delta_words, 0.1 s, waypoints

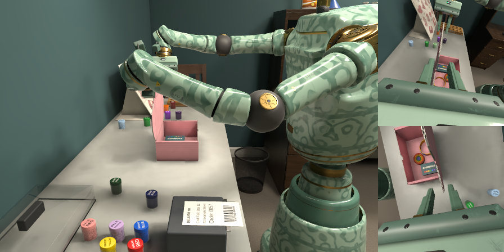R -107 228 1112, -2 91 -41, -100 -1 3, 30. L -109 172 839, 2 38 92, 100 1 -2, 30. Base. Camera 1207, 0 33 94, 100 1 0

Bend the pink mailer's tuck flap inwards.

R left 1 down 16 near 7 ccw 1 tipright 1 L left 3 down 11 away 25 tipaway 0 B500500500
